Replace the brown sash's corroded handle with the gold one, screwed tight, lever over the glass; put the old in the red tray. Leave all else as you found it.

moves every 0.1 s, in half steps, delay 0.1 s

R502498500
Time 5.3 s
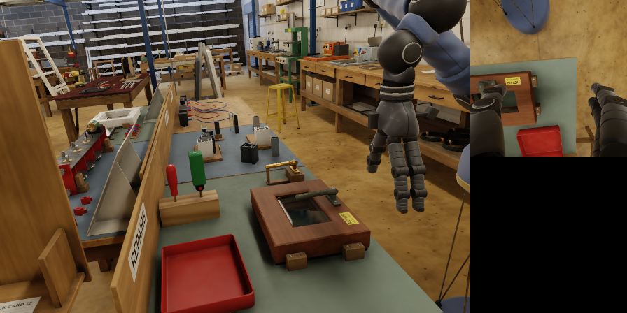C520 R575578408500600499500499400152t500408677i515590678m485590678e610474513

R502496500
R502490500e498494498
R502480498e498484498
R502470498e496476498
R502464500e496470498
R502456500e498464498
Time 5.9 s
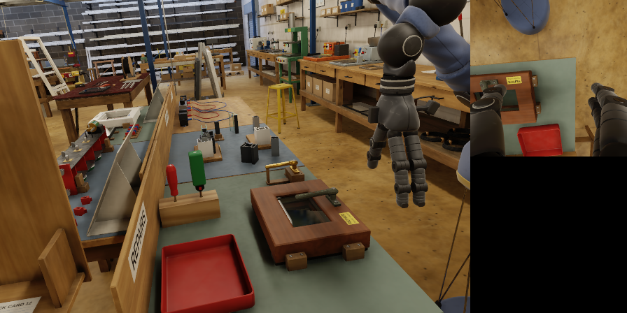C520 R575573408500600499500499400152t500408677i515590678m485590678e610469513

R502450500e500460498
R502448498e502458498
R502454498e500462498
R504460500e498464498
R504460500e498464498
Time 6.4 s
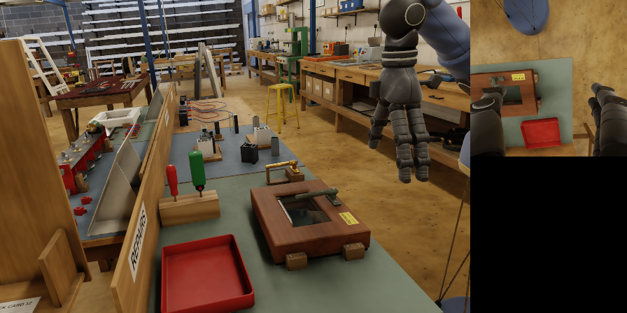C520 R575560407500600499500499400152t500408677i515590678m485590678e610457513

R502460500e496464498
R502458500e496464498
R502456500e498462498
R502458498e498464498
R504460498e496466498
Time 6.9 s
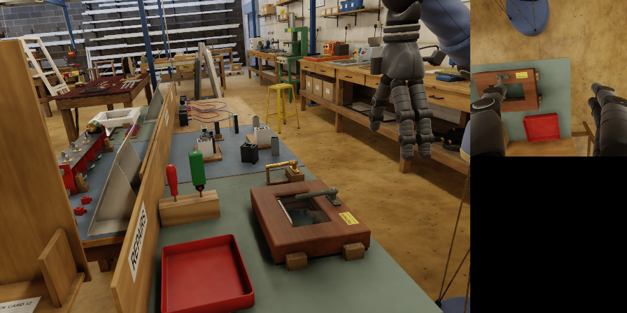C520 R575549408500600499500499400152t500408677i515590678m485590678e610446513

R504458500e498464498
R502458500e498464498
R502460500e498464498
R502462498e496466498
R502458498e496464498
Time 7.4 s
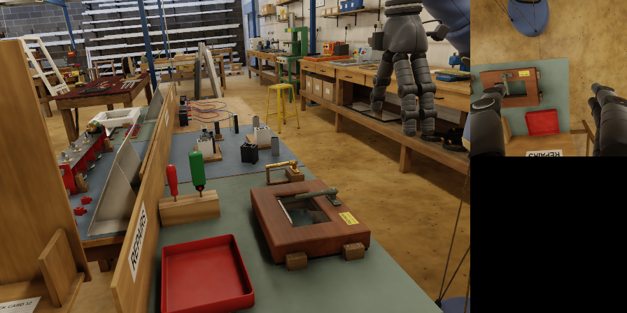C520 R575538408500600499500499400152t500408677i515590678m485590678e610435513

R502456500e498462498
R504456500e498462498
R504458500e498462498
R502458500e498464498
R502460498e496466498
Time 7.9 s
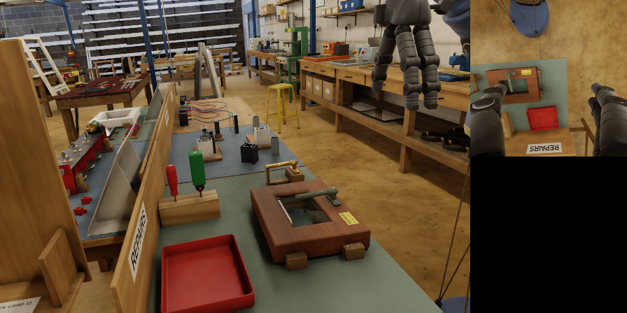C520 R575527408500600499500499400152t500408677i515590678m485590678e610423514

R502458498e498464498
R504458500e498464498
R504460500e498466498
R502462498e498466498
R502464498e496466496
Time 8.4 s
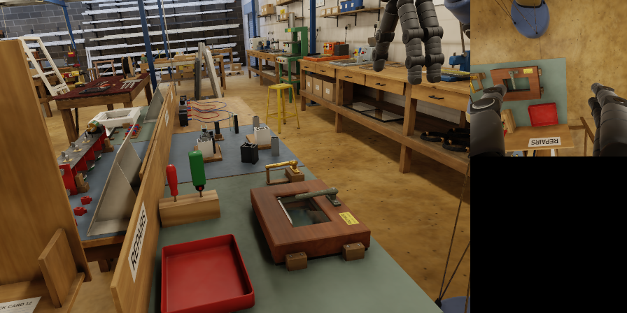C520 R575516408500600499500499400152t500408677i515590678m485590678e610413513

R504468500e492468498
R504476500e492476498
R502486498e496490498
hold
hold
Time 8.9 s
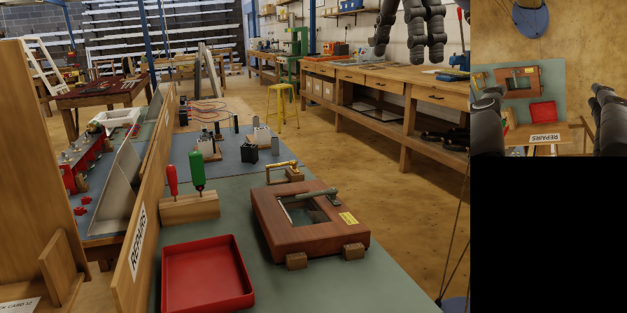C520 R575510408500600499500499400152t500408677i515590678m485590678e610407513

hold
hold
B501503499
B503509498
B505517496
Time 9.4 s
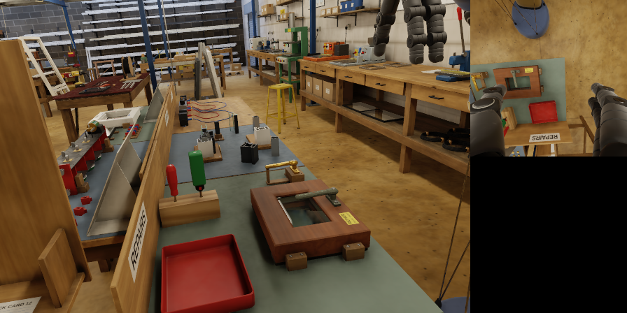C520 R574510407500600499500499400152t500408677i515590678m485590678e609407512

B507525494
B509532492
B511538490
B513544489
B515550487
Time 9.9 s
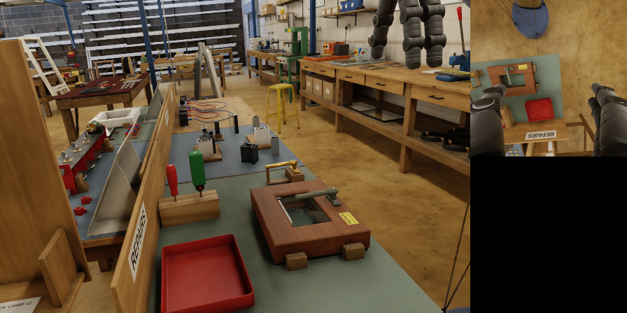C520 R566510393500600499497499400152t500408677i515590678m485590678e605407497

R502498500 B516555486
B517559486
B518562485
B519565484
B520566483
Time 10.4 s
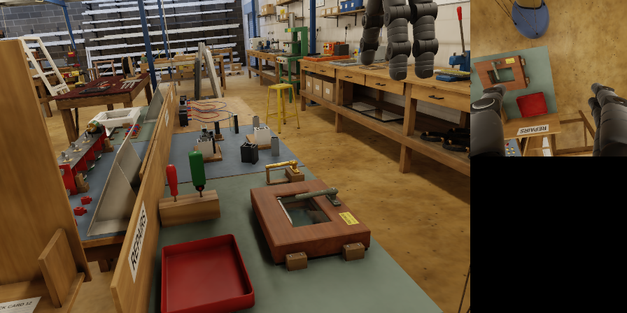C520 R551510370500600499491499400152t500408677i515590678m485590678e595407472

B520566483
B520566483
B519565484
B518563485
B518560485
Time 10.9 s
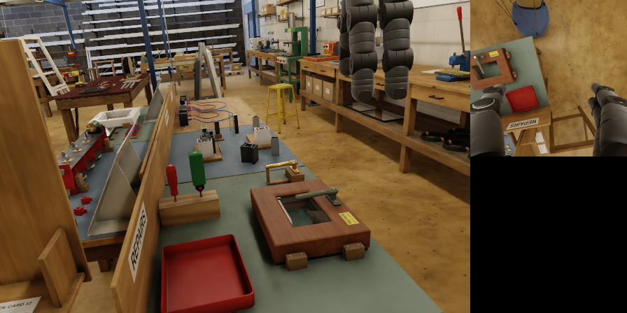C520 R533510345500600499485499401152t500408677i515590678m485590678e584407445

B517556486
B515551487
B513546489
B512540490
B510533492
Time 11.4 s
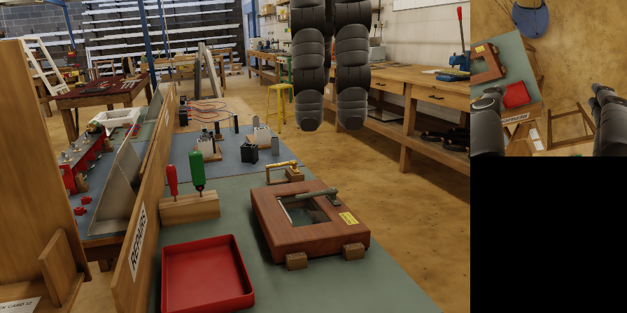C520 R518510328500600499480499402152t500408677i515590678m485590678e574407425

B507526494
B505518495
B503511497
hold
hold
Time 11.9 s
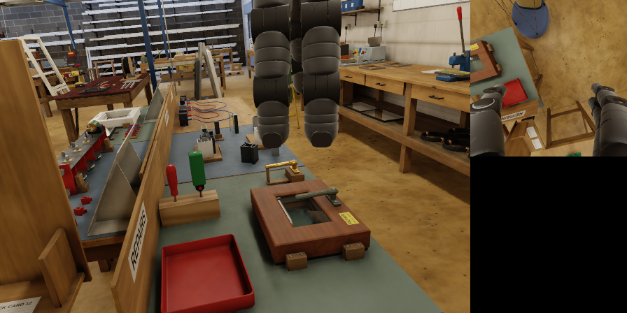C520 R513510322500600499479499402152t500408677i515590678m485590678e570407419

R499504520500504500500t500501500i500499500m500499500
R491512538500508500500t500510500i500490500m500490500
R482522562500512500500t500512500i500488500m500488500
R476528581500518500500t500510499i500489499m500489499
R472532595500520500500t500508499i500490499m500490499e488522574
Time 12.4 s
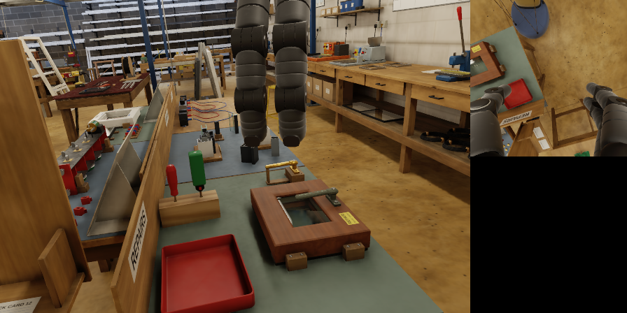C520 R509515336500600499469499405135t500420677i515578678m485578678e568410430

R473534603500522500500t500507500i500489500m500489500e492522576
R471534603500522500500t500506500i500488500m500488500e492526576
R473534601502522500500t500506500i500488500m500488500e492528572
R471536601502522500500t500507500i500488500m500488500e494528570
R468534599502522500500t500508500i500488500m500488500e496530568
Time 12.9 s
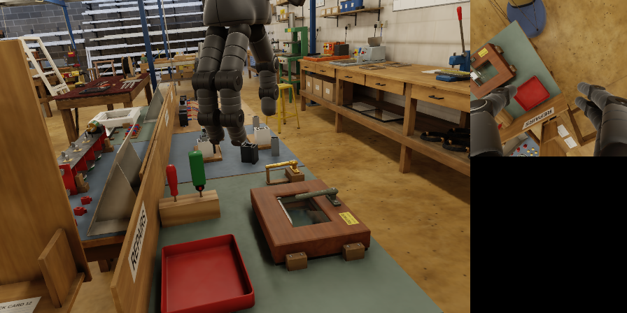C520 R500525365500600499450499413106t500431677i515560678m485560678e566417452

R470536599502522500500t500509500i500488500m500488500e498532566
R470536599502522500500t500509500i500488500m500488500e502530564
R471536601502522502500t500509500i500488500m500488500e502530562
R470534599502520502500t500509500i500490500m500490500e504532560
R470534599500522500500t500509500i500495500m500495500e503532556
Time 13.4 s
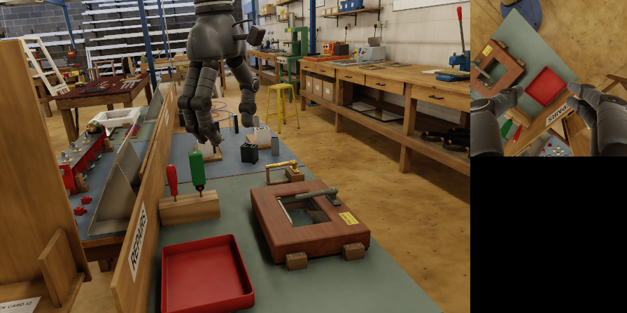C520 R491536393500600499433499426075t500445677i515542678m485542678e567425470

R470534599500522500500t500511500i500497500m500497500
R469534601502522500500t500512500
R470534599502522500500t500502500i500496500m500496500
R471536601502522502500t500511498i500489498m500489498e505532544
R471536601502522502500t500503500i500498500m500498500e505530538
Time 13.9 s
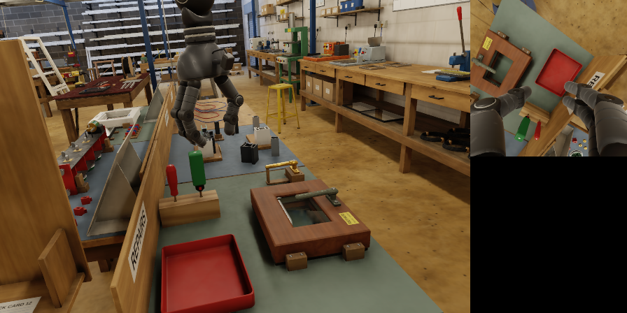C520 R481546422500600499419500442056t500457676i515535678m485535678e569433485

R470532599502522500500t500512498i500495499m500495499e501534534
R470534599502522500500t500499501i500506501m500506501e499538534
R468536599502522502500e499538532
R469534601502522502500e499538528
R471534601502522502500t500498500i500502500m500502500e497540524
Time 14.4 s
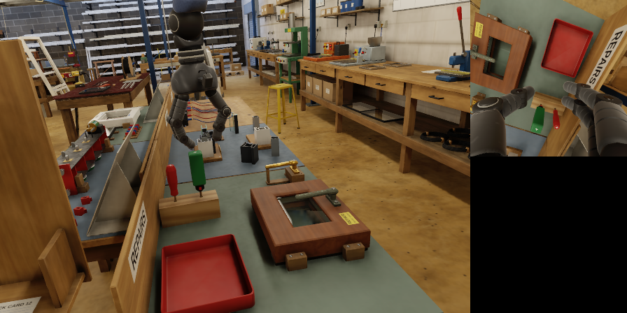C520 R472557451500600499408500460055t500461677i515538678m485538678e570442494

R470534599502522502500e495542520
R468534599502522502500e490544516
R468534599500520502500e486542510
R472530591502518500500
R478526577502518502500
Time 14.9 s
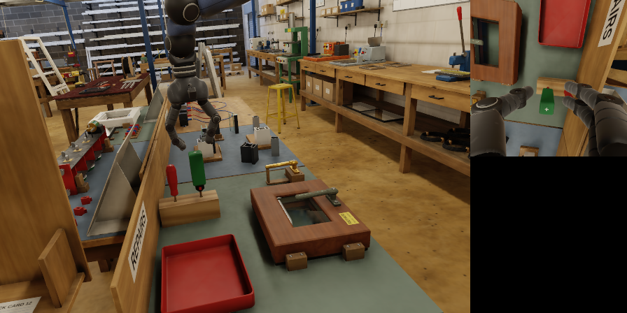C520 R463567479501600499402501479056t500460677i515539678m485539678e568452499

R483518554502514502500
R491510534502508502500
R496502514
hold
hold
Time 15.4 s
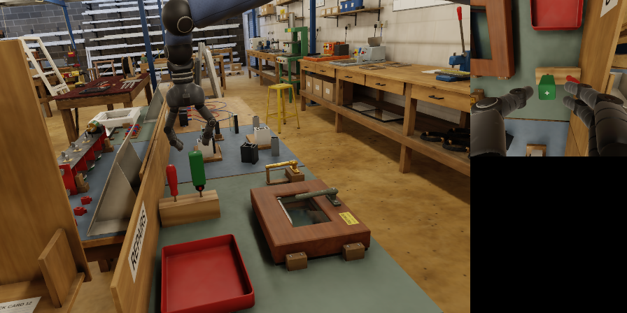C520 R460570489500600500401500486056t500460677i515539678m485539678e568456500

hold
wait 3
R504494494
R504492492
hold
hold
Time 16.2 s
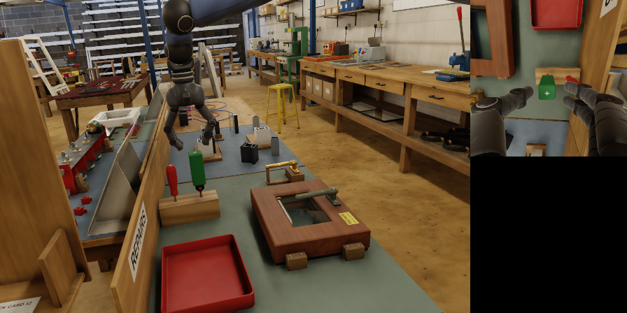C520 R460570488500600500401500486056t500460677i515539678m485539678e568455500

hold
R504508508500496500500
R506520518500492500500
R507532522500492500500
R506542518500492500500
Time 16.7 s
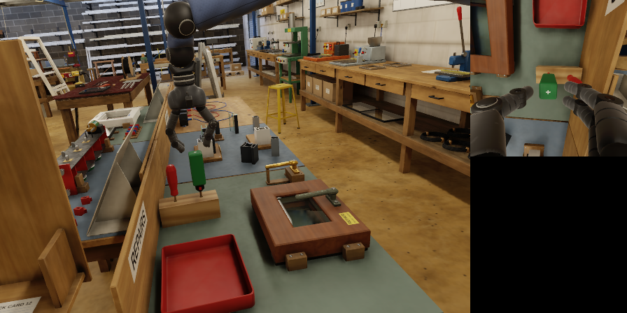C520 R461574491500600500402500482056t500460677i515539678m485539678e568458502

R506554510
R502558500500498500500e484558502
R502558496e484562502
R504556496e484552498
R504542498
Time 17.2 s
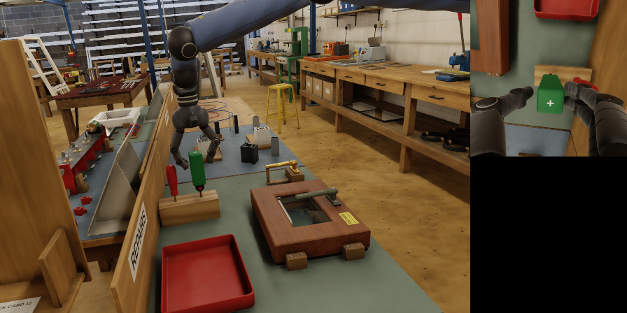C520 R461591493501600500402501479056t500460677i515539678m485539678e566470504

R502526496
R502510498
R502500498
hold
hold
Rt500504500i500496500m500496500
